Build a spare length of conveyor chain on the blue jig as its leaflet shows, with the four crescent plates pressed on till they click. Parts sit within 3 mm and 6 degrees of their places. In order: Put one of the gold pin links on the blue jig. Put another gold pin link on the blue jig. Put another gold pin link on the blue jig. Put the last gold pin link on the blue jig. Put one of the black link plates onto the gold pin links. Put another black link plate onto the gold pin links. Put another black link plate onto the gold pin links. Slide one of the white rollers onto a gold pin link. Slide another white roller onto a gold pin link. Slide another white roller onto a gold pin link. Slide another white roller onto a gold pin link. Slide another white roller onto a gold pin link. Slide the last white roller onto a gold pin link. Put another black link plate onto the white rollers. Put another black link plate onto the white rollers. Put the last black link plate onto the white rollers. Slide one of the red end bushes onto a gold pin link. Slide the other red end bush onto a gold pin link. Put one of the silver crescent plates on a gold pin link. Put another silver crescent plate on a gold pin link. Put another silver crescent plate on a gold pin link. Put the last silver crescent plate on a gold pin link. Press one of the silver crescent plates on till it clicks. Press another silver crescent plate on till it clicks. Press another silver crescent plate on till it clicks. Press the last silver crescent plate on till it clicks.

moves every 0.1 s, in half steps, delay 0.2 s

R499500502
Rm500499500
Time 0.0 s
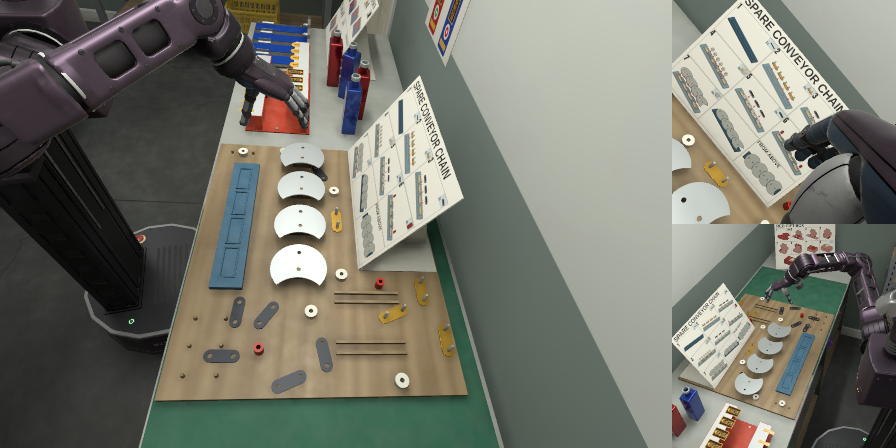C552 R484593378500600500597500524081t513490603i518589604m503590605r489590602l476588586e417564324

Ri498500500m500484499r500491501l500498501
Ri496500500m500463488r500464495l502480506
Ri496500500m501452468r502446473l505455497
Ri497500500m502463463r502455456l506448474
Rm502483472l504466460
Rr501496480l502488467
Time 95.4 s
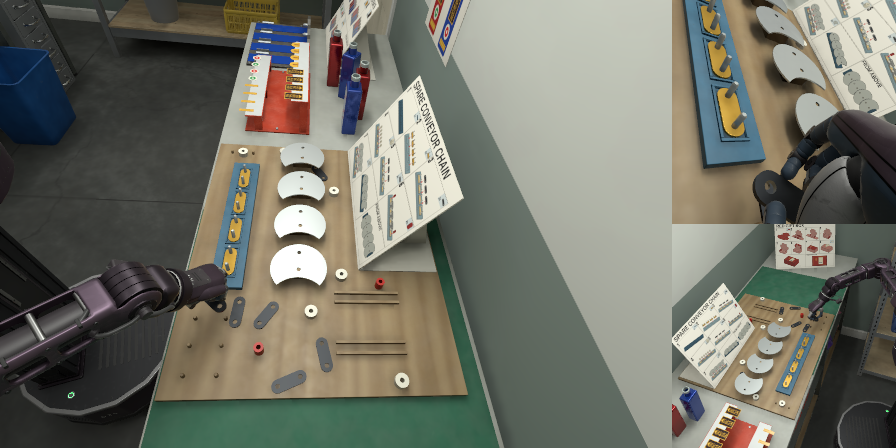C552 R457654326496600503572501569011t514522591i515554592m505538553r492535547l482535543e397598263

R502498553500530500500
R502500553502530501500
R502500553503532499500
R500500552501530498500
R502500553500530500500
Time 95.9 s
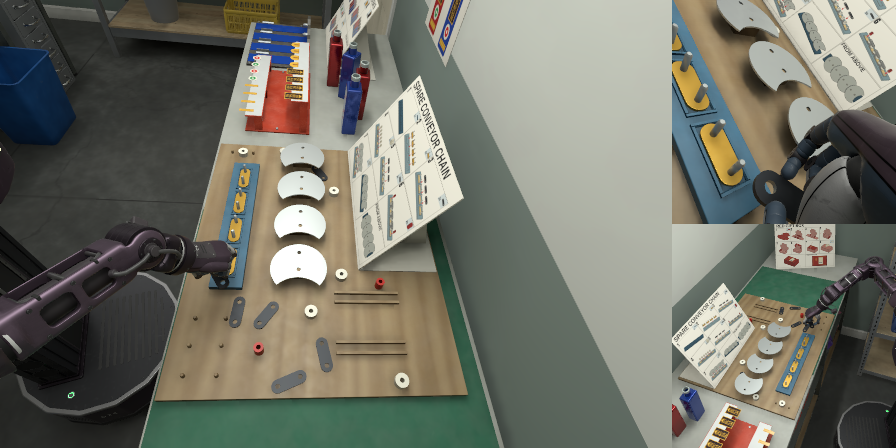C552 R458654339497600504588501548011t514522591i515554592m505538553r492535547l482535543e407595270

R501502555500530500500
R501502555500532500500
R501504555500530500500e545492563
R502506557500528500500
R502512557499524497500
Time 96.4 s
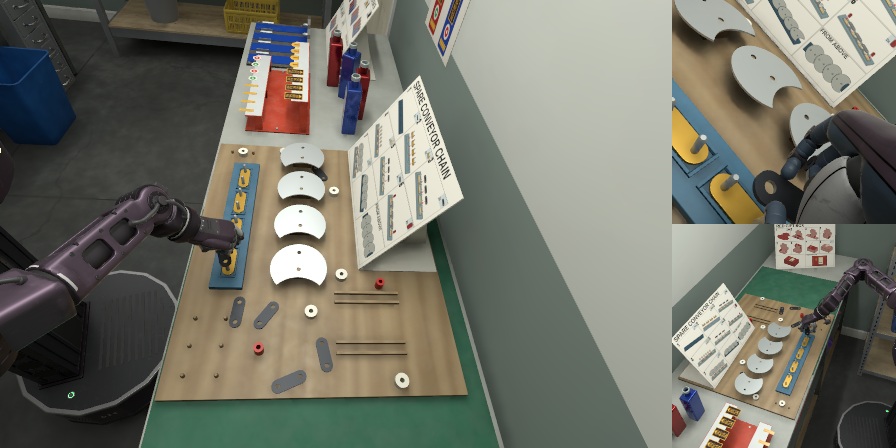C552 R459655353498600505598501522011t514522591i515554592m505538553r492535547l482535543e419594284

R499520554501520498500
R498522540500516500500t501507496i501492497r500501500
R498522525
R500516511500504500500
R498508504
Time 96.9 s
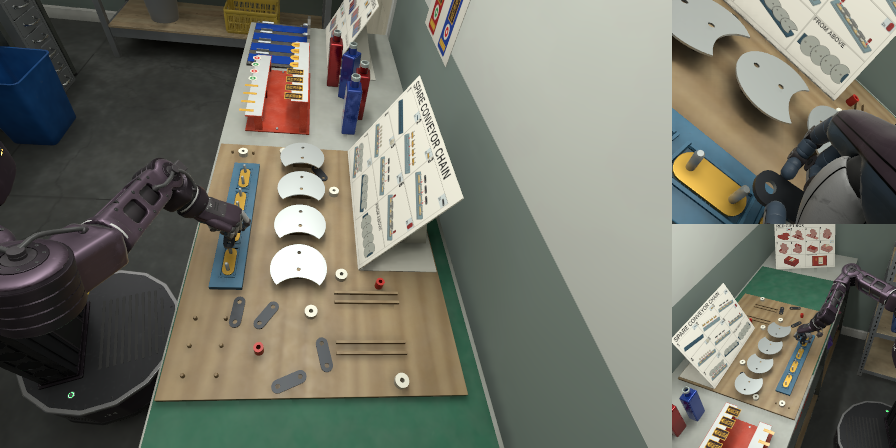C552 R460660366500600505600500503011t514523591i515554592m505538553r492536547l482535543e427596298

hold
hold
R497502501499502497500
R496504500500502494500
R496508500502502494500
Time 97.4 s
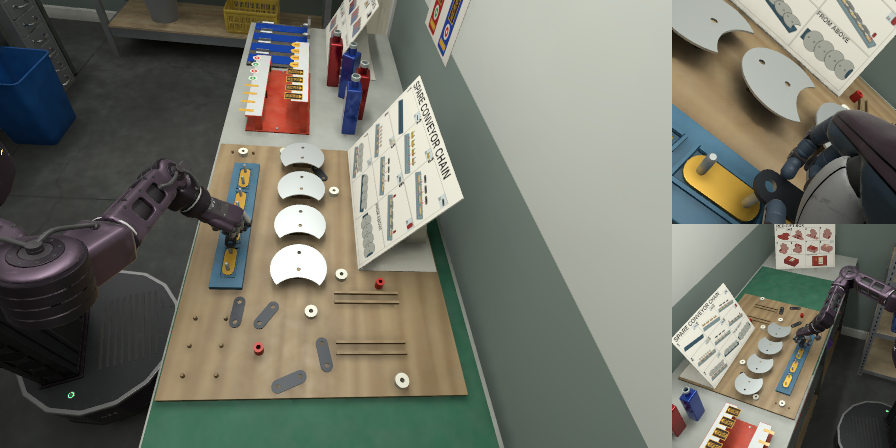C552 R460662366500600505600500502011t514523591i515555593m505538553r492536547l482535543e427597299

R496512500502504494500
R497516501
R497520501
R497522501
R497522501
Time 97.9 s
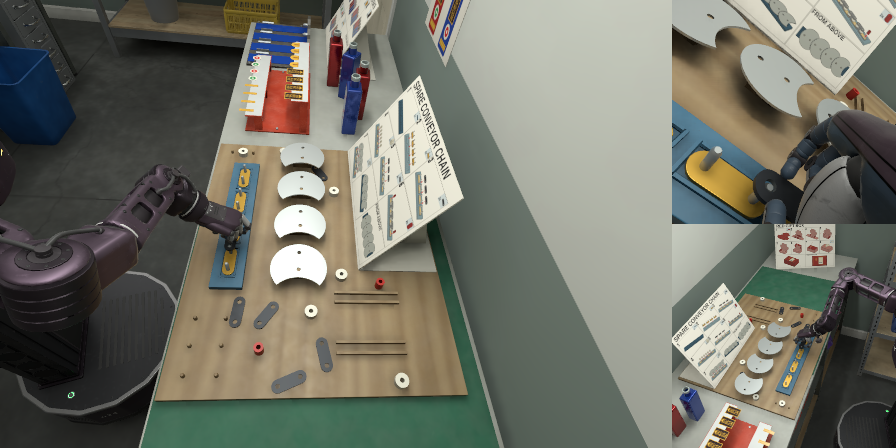C552 R459665366504600506600496500011t514523591i515555593m505538553r492536547l482535543e428600299

R497518501
R497514501e501502503
hold
R499502502
hold
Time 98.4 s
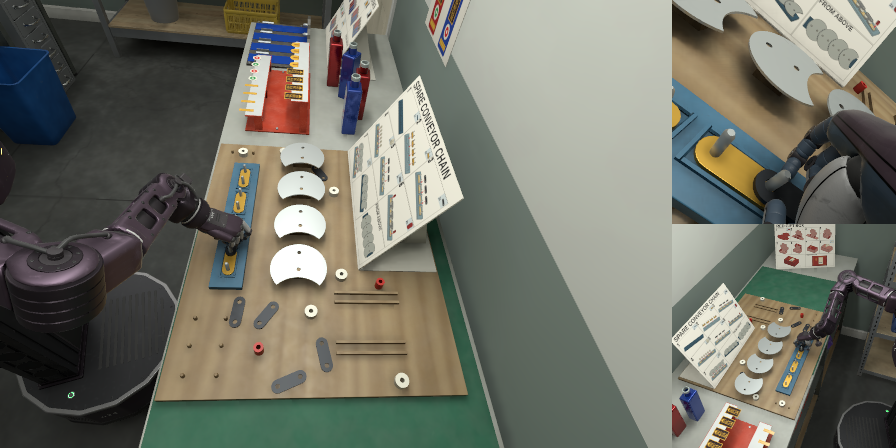C552 R459670366504600506600496500011t514523591i515555593m505538553r492536547l482535543e428602300

hold
Rt500504498i500494497
Rt500501499i500498499
Rt500499500i500501500
Rt499496500i500503500
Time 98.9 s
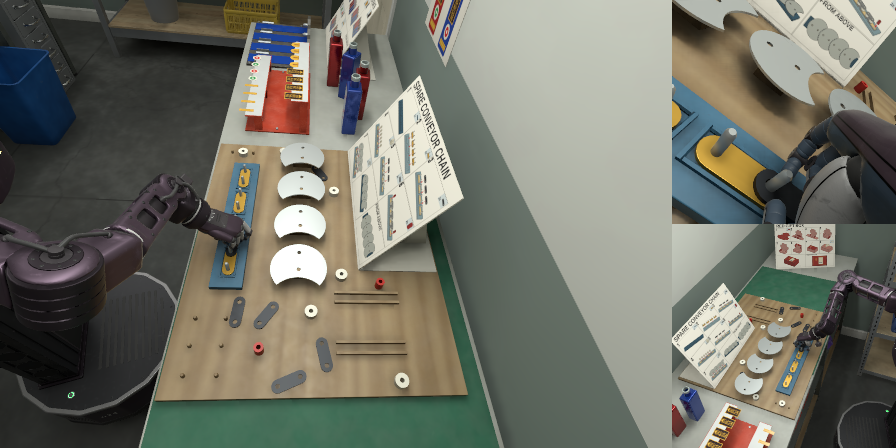C552 R459670366504600507600496500011t515523591i514555593m505538553r492536547l482535543e428602300

Rt499494500i500506500
Ri499508499m500499504r500500501l500499501
Ri499505499m500498506r500498505l500498505
Rm500498506r500499504l500499504
R497498501m500500505r500497504
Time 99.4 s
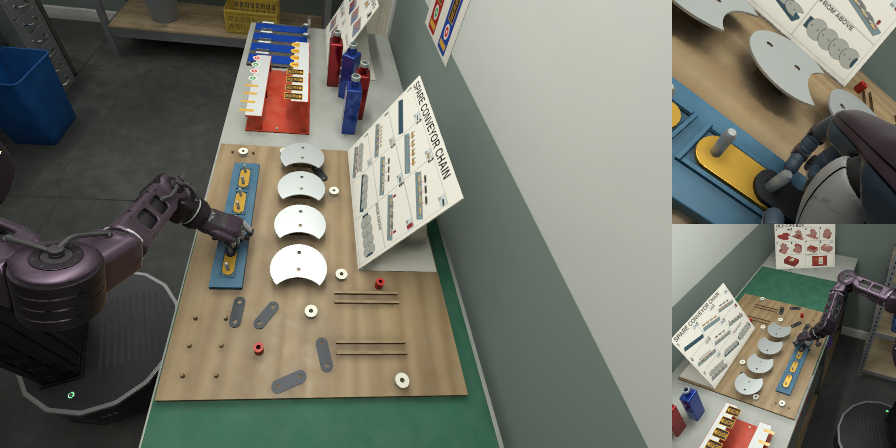C552 R460670366504600506600496500020t514517591i514562592m505537556r492535549l482534544e428602300

R497494501m500501504r500498503l500500501
R497486501r500499503l500500501
R497476501l500500501
R497466501l500500501
R497458501r500501501l501499502
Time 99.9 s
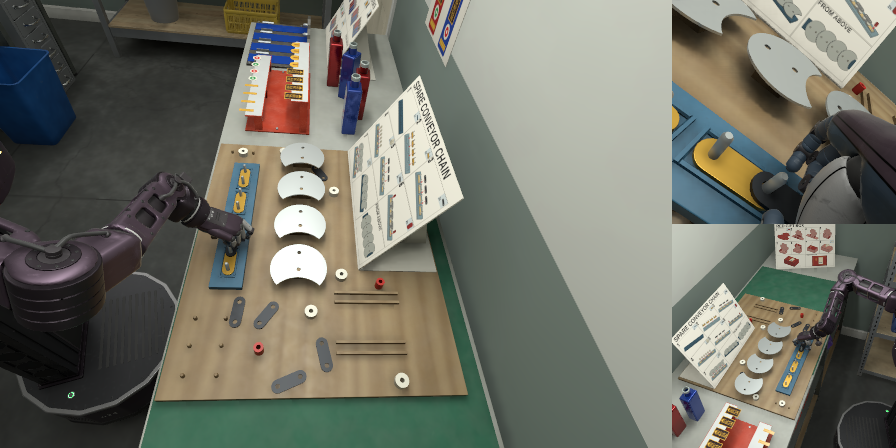C552 R459666366504600507600496500020t514517591i514562592m505537562r492533554l482534548e428601299

R497456501e498464499
R499460502e498460499
R499466502e497466497
R497482501e498484499
Re499492497
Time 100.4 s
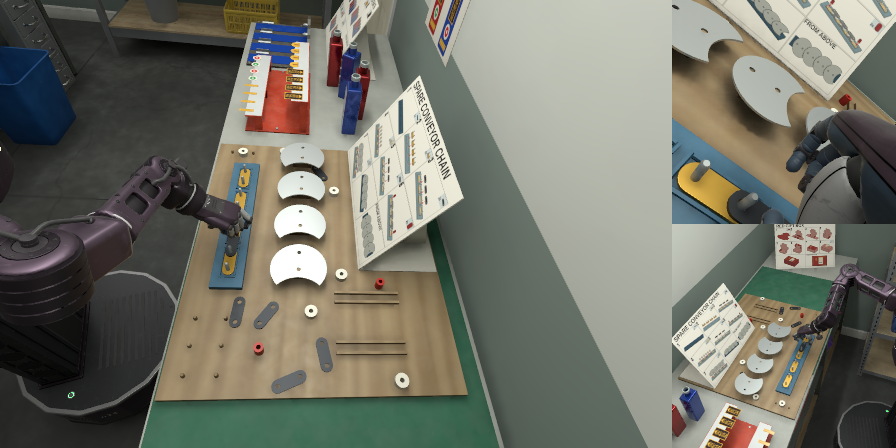C552 R459657366504600507600496500020t514517591i514562592m505537562r492534555l482533550e427593299

hold
hold
R513492484492494503500t499496500i499506500
R528484464484490506500t499488506i499515509
R541480444479484509500t500484512i499523513
R548480433474480511500t500479512i500519511
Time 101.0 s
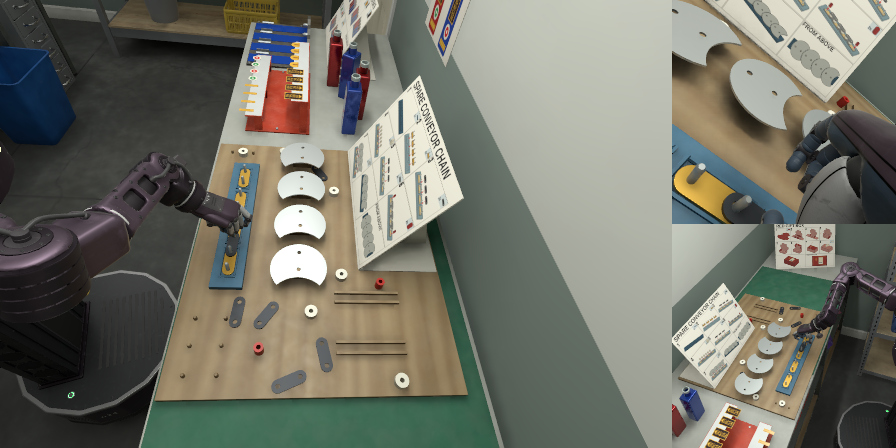C552 R461656364502600503600498503024t513515591i513565592m505537562r492534555l482533550e426590297

R552480429469478511500t501483507e486474481
R554482427469478513500t500490502i501503500
R554486429469476513500t499496499
R554490429469476513500
R552494429467476512500
